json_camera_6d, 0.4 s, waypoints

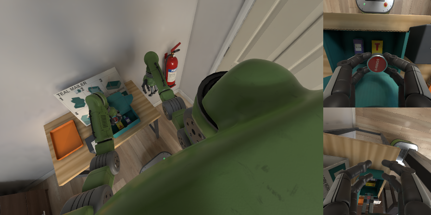R -91 -113 798, -14 62 77, 77 56 -31, 22, tips 18 -19 147, 18 19 147, -18 19 147, -18 -19 147. L -331 89 767, 0 49 87, -79 54 -30, 25, tips 19 21 145, 18 -20 145, -18 -21 145, -18 21 145. Base. Camera 820, 0 -49 -87
{"right": {"position": [-0.091, -0.113, 0.798], "rotation": [0.623, -0.553, 0.553, 0.770, 0.556, -0.312], "gripper": 0.022, "thumb": [0.018, -0.019, 0.147], "index": [0.018, 0.019, 0.147], "middle": [-0.018, 0.019, 0.147], "ring": [-0.018, -0.019, 0.147]}, "left": {"position": [-0.331, 0.089, 0.767], "rotation": [0.614, 0.688, -0.387, -0.789, 0.536, -0.300], "gripper": 0.025, "thumb": [0.019, 0.021, 0.145], "index": [0.018, -0.020, 0.145], "middle": [-0.018, -0.021, 0.145], "ring": [-0.018, 0.021, 0.145]}, "base": [0.000, 0.000, 0.000]}

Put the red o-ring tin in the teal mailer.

{"right": {"position": [-0.091, -0.113, 0.798], "rotation": [0.624, -0.553, 0.552, 0.770, 0.556, -0.313], "gripper": 0.022, "thumb": [0.018, -0.020, 0.147], "index": [0.018, 0.019, 0.147], "middle": [-0.018, 0.019, 0.147], "ring": [-0.018, -0.019, 0.147]}, "left": {"position": [-0.330, 0.118, 0.815], "rotation": [0.613, 0.691, -0.382, -0.790, 0.533, -0.304], "gripper": 0.010, "thumb": [0.017, 0.006, 0.140], "index": [0.020, 0.000, 0.137], "middle": [-0.016, 0.000, 0.137], "ring": [-0.016, -0.001, 0.137]}, "base": [0.000, 0.000, 0.000]}
